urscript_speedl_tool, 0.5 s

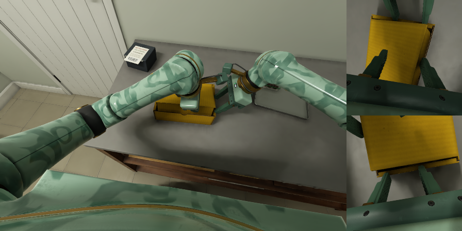R 170 452 306, -45 89 5, 9 -1 100, 55. L 81 413 296, 30 90 31, -11 36 -93, 65. Base. Head 8 61. Camera 535, 0 87 49, 100 0 0

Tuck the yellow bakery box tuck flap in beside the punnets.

speedl(in_tool([0.000, 0.000, 0.000, 0.00, 0.00, 0.00]), a=5) # right
rq_move(127) # right
speedl(in_tool([0.006, -0.015, -0.020, 0.00, 0.00, 0.00]), a=5) # left
rq_move(106) # left
set_base([0.000, 0.000, 0.000])
set_head([0.00, 0.00])
